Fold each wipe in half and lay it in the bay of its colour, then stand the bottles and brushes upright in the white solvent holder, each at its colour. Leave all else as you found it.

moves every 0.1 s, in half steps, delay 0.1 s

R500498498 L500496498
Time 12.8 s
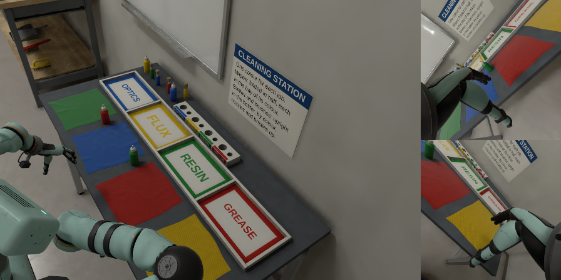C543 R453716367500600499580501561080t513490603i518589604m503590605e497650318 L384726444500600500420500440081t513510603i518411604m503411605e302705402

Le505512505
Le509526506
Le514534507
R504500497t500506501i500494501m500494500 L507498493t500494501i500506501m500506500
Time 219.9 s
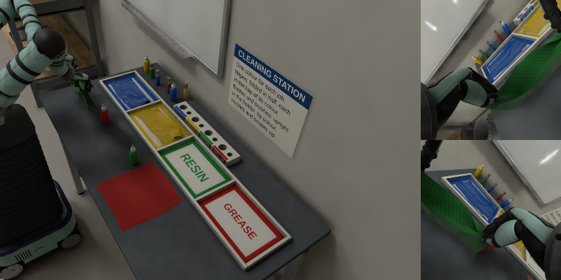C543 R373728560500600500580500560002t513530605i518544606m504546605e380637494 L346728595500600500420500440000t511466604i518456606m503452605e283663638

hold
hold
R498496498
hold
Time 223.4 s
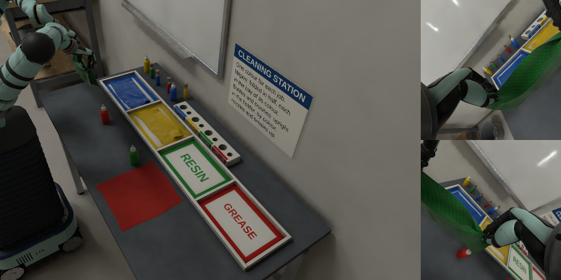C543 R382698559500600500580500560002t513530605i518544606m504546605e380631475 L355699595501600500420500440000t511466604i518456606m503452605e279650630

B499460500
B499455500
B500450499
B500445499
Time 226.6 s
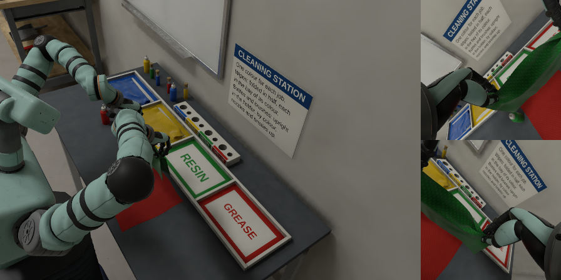C543 R472698439500600500580500560002t513530605i518544606m504546605e470631355 L445699475500600500420500441000t511466604i518456606m503452605e369650510

hold
hold
hold
hold
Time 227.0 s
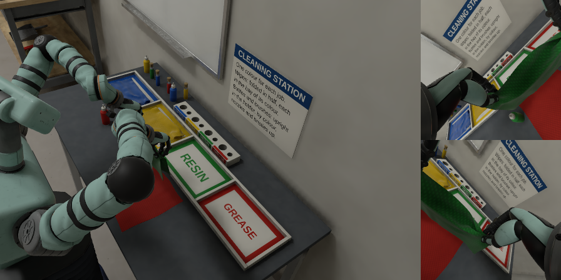C543 R472698439500600500580500560002t513530605i518544606m504546605e470631355 L445699475500600500420500441000t511466604i518456606m503452605e369650510

hold
R502502500 L502502502
R505506503 L505506503
R507510505 L509510504
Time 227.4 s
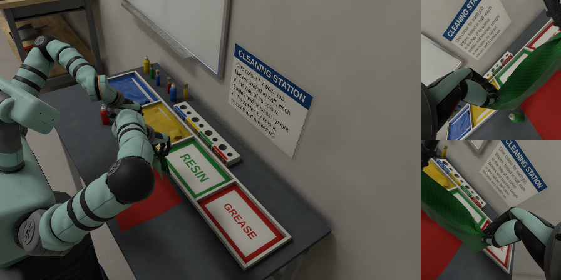C543 R473699439500600500580500560002t513530605i518544606m504546605e470631355 L446699476500600500420500441000t511466604i518456606m503452605e369650510

R509514506 L512514508
R509518506 L512516508
R510520508 L512518508
R512522508 L514522509
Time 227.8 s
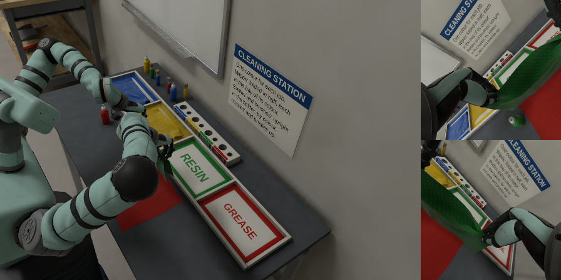C543 R475703441500600500580500560002t513530605i518544606m504546605e472633358 L449703477500600500420500441000t511466604i518456606m503452605e371652511

R514524509 L515524511
R514528509 L516530511
R514532509 L516534511
R514536509 L514536509
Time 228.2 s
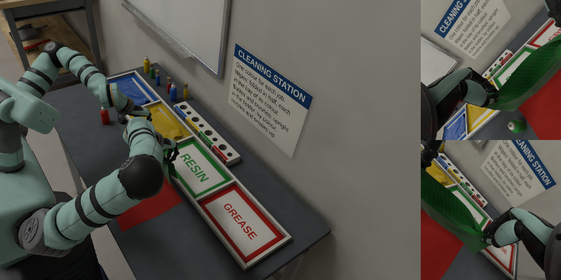C543 R478710444500600500580500560002t513530605i518544606m504546605e474636361 L453710480500600500420500441000t511466604i518456606m503452605e374657512

R512538510 L514536509
R512538508 L512536510
R509538506 L510538508
R507540507 L509540504
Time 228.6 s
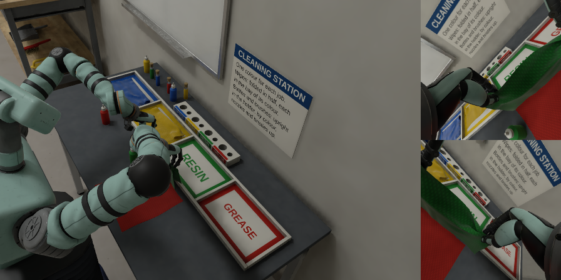C543 R482719446500600500580500560002t513530605i518544606m504546605e477640366 L456719483500600500419500441000t511466604i518456606m503452605e377662513

R507540507 L507540505
R507540505 L507540507
R509540504 L509540506
R511540506 L509538506
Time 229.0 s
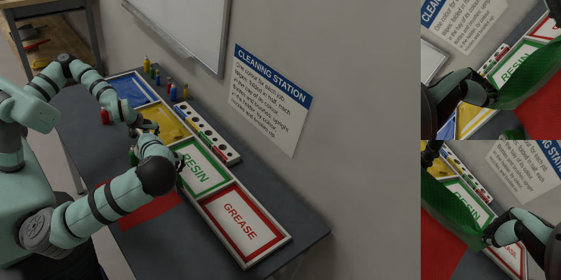C543 R484729448500600500580500560002t513530605i518544606m504546605e480645370 L458728484500600500420500441000t511466604i518456606m503452605e379668514

R512538508 L512538508
R514536509 L515538511
R517534513 L515536511
R519532515 L519532515
